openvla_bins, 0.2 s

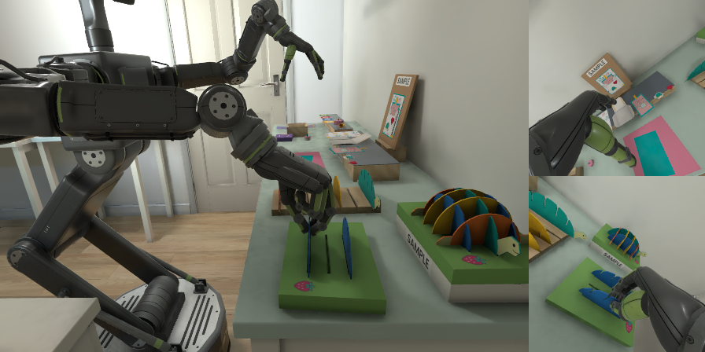R 72 78 487, 15 94 30, 98 -10 -17, 0, tips 14 41 123, 24 53 125, 6 52 125, -10 42 56, -22 42 51. L 117 -313 963, 6 94 33, -100 4 8, 96, tips 15 12 123, 21 -106 124, 4 -106 125, -13 -107 122, -28 -104 102. Camera 312, -7 -94 -33

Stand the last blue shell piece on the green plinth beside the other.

128 128 128 128 128 128 0 128 128 128 128 128 128 128 128 128 128 128 128 128 128 128 128 128 128 128 128 128 255 128 128 128 128 128 128 128 128 128 128 128 128 128 128 128
